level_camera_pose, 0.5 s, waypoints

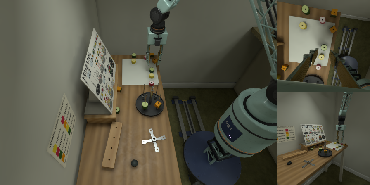R 142 759 929, 1 100 -2, 100 0 7, 53. Base. Camera 874, 4 77 64, 100 -5 0
R535690482501600498600500507053 B500500500

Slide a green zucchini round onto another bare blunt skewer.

R535693484500600500600500504053
